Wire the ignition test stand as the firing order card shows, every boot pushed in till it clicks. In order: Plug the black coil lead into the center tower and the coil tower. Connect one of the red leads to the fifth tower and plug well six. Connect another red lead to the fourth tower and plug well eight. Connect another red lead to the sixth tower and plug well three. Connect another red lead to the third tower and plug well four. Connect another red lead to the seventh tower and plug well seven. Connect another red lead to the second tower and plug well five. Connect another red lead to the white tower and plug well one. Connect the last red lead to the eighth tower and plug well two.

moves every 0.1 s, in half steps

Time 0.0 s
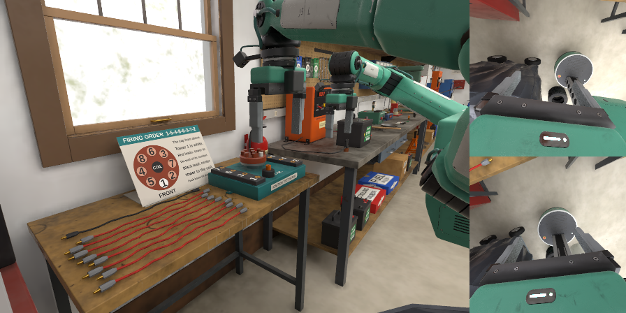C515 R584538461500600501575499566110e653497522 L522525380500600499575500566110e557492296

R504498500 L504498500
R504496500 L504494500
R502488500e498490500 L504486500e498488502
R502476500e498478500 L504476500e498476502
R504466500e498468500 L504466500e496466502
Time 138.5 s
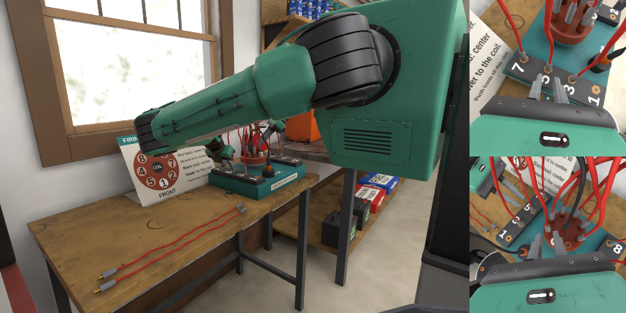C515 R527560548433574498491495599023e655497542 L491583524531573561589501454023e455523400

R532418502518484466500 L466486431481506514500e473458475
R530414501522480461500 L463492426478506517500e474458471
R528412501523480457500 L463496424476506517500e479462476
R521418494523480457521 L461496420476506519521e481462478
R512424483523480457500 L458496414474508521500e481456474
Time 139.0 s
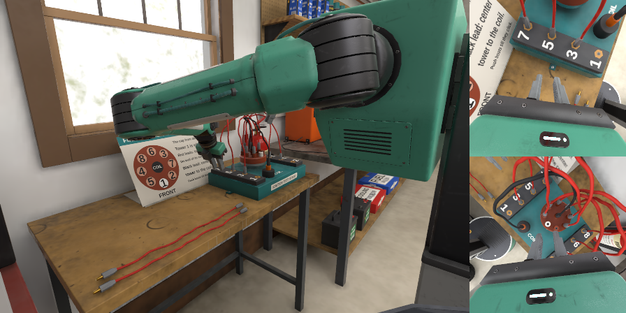C515 R536536548464593506469482593031e649486543 L480580503520588543586505449034e448511391

R502434466523480457500 L453494407470508522500e483456476
R488446449523480457500 L450494399469508524500e482454470
R472460431523480457500e380442504 L446494394469508524500e484456468
R458474414521480459500e361442496 L443494390467508526500e484458468
R451488403522482463500e351450485 L441494386467510526500e488460465
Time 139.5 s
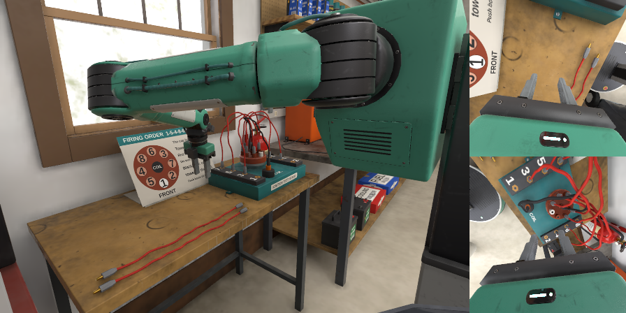C515 R531524534499597523445480581044e622471545 L466579476501599516580509441044e443499381

R448504399520484465500e348464473 L442496384467510524500e492464463
R448518401516484468500e349474463 L440498382467508524500e491468461
R451534409515486472500e355468448 L440500382469506524500e491474459
R458556418515488474500e367484445 L440504382470508524500e493480455
R464574428513488476500e375502442 L440508382470508524500e495486454
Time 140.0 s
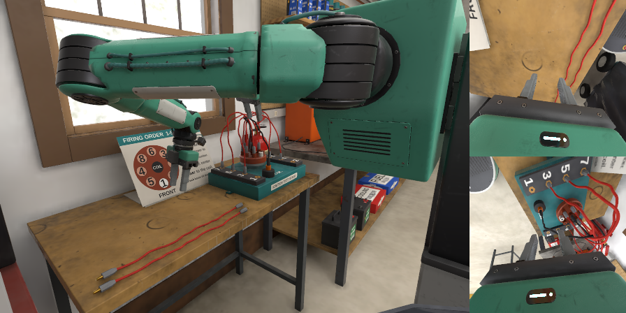C515 R519530511520590538431485571044e583463534 L452579449482598491574508433044e440490368

R466590435512488479500e382512437 L442514384472506521500e495490454
R469598443510490483500e390534438 L443516390474506519500e497494456
R472604445508490483500e401560443 L445520390474506519500e497500456
R474606447508492485500e409574442 L446520394476506519500e497502456
R474606449509492487500e417582439 L448522395478506519500e500518448
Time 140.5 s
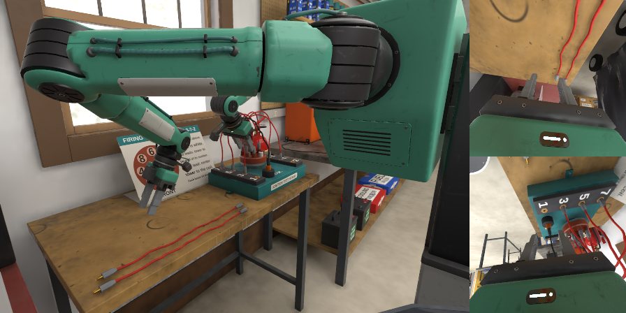C515 R508559493534579551422494562044e554473517 L434584415461587469568504427044e439489354

R476606450509492487500e424586434 L450520397478506517500e499532442
R479606454507492487500e436586433 L455524403480504514500e507540441
R481602460507492489500 L458528414483504514500e506536451
R484590468505494491500e464590446 L466532431487504512500e505526469
R489578475503496494500e477584458 L476532450489502509500e504524483
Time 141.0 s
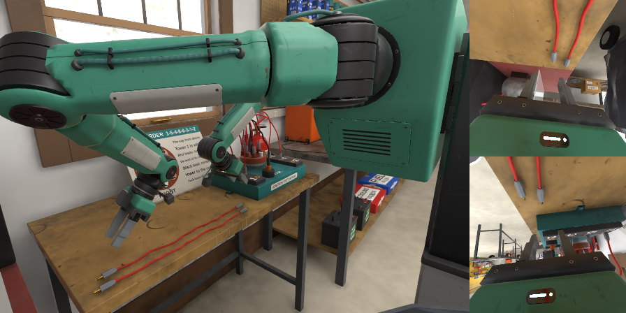C515 R501587482540571558418499557044e538497501 L421592391449575458564500423044e440497339

R496560484 L486530469e505534487
R499540494500498500500 L494526485496500502500e503530494
R500524498 L501520494e502524502
R502514500 L502512500e500514504
R504506500 Le499504508
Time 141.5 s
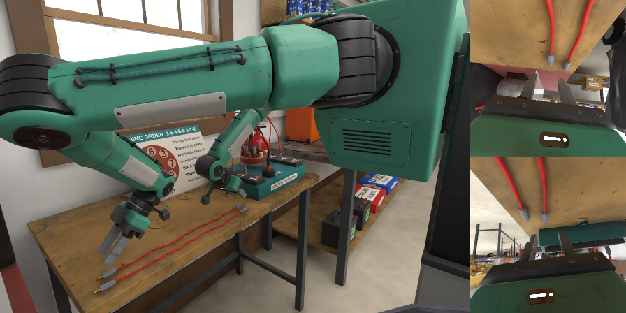C515 R500598480540570559417500556044e537506496 L419599386447572456564499423044e441503337

hold
L504498500
hold
R502498500
hold
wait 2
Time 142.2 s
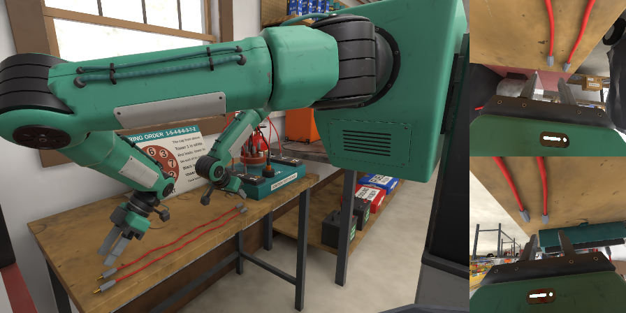C515 R500598480540570559417500556044e537506496 L419599386447572456564499423044e441503337

hold
R506498503 L504498504
L507498505
hold
hold
L502498498500500502500
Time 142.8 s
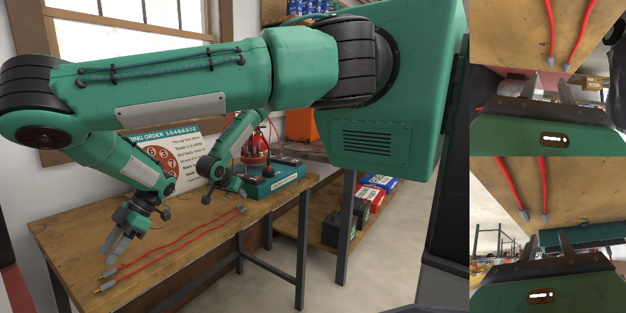C515 R501598480540570559417500556044e537506496 L419599387447572456564499423044e441503338

R502498500500500500483 L502498498500500502483
R502504500 L502502500
R504514500 L502512500500500502500
R504522500498500502500 L502522500498500504500
R502526500 L502528500
